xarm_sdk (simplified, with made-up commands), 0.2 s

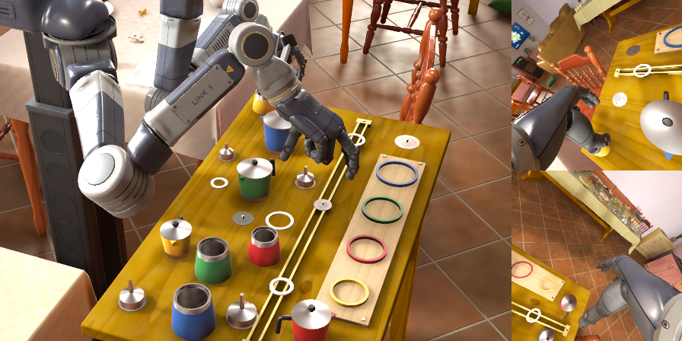R 530 -226 379, 0 0 -100, 100 0 0, 96, tips 15 -12 123, 24 105 124, 6 106 125, -10 40 66, -21 39 60. L 242 437 136, 0 0 -100, -71 -70 0, 64, tips 15 -8 124, 24 -86 126, 6 -86 125, -10 -40 66, -22 -39 60. Base. Camera 828 -1294 1159, -29 76 -59, 93 36 0
right.set_servo_cartesian([529.9, -225.8, 379.1, -179.9, -0.1, 90.0])
right.set_gripper_position(850)
right.move_thumb(15.0, -12.3, 123.0)
right.move_index(23.7, 105.4, 124.3)
right.move_middle(6.1, 106.3, 125.3)
right.move_ring(-10.0, 39.8, 66.2)
right.move_little(-21.0, 39.2, 60.0)
left.set_servo_cartesian([242.3, 436.8, 136.2, -180.0, -0.3, -45.4])
left.set_gripper_position(563)
left.move_thumb(15.1, -7.8, 124.3)
left.move_index(23.8, -86.2, 125.6)
left.move_middle(5.8, -86.4, 125.3)
left.move_ring(-10.2, -40.4, 66.3)
left.move_little(-21.7, -39.3, 60.0)
base.move(0.0, 0.0, 0.0)

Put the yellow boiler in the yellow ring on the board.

right.set_servo_cartesian([530.1, -225.6, 379.2, -179.9, -0.1, 90.0])
right.move_thumb(14.9, -12.0, 123.1)
right.move_middle(5.4, 106.3, 125.3)
right.move_ring(-10.1, 39.9, 66.8)
right.move_little(-21.3, 38.9, 60.8)
left.set_servo_cartesian([197.4, 469.3, 109.1, -180.0, -0.2, -38.4])
left.set_gripper_position(565)
left.move_thumb(15.3, -7.4, 124.3)
left.move_index(23.7, -86.4, 125.6)
left.move_middle(5.8, -86.6, 125.3)
left.move_ring(-10.2, -40.4, 66.4)
left.move_little(-21.5, -39.4, 60.0)
base.move(-0.1, 0.0, 0.0)
